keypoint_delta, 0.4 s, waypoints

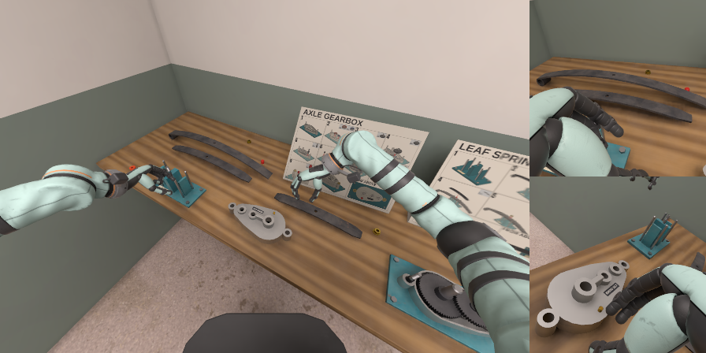R 121 448 337, -9 95 -31, -96 -1 26, 28, tips 13 18 104, 18 58 105, 4 60 105. L -273 396 343, 63 77 12, 18 0 -98, 25, tips 13 -13 104, 13 -65 106, 5 -36 62. Base. Head 0 41. Camera 588, 0 73 69, 100 0 0

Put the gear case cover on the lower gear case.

R441511485526507541533508502t500501500i500503500m500500500 L500500500499500504501500495t500500500m500500500 B500500500
